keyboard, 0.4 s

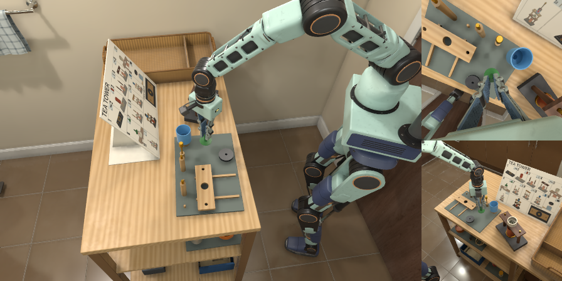R -19 860 704, -1 100 0, -76 -1 65, 12. Base. Camera 969, 0 79 61, 100 0 0

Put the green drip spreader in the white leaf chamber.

> d7 r48 w72 x4
